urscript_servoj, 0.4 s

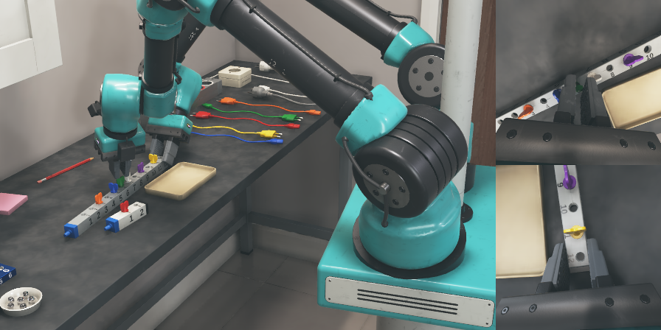R joints 10 53 90 30 41 62, 638 -233 24, 5 63 -78, 100 -9 0, 25. L joints -24 58 102 -51 16 27, 659 -67 66, 23 -20 -95, -68 -74 -1, 11. Camera -85 1251 714, 30 -87 -40, -95 -31 -3
servoj([0.1689, 0.9276, 1.5663, 0.5167, 0.7175, 1.0789]) # right
rq_move(188) # right
servoj([-0.4193, 1.0139, 1.7854, -0.8822, 0.2875, 0.4782]) # left
rq_move(225) # left

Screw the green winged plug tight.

servoj([0.1701, 0.9307, 1.5646, 0.5203, 0.7188, 1.0755]) # right
rq_move(255) # right
servoj([-0.4106, 1.0139, 1.8309, -1.2679, 0.3551, 1.2367]) # left
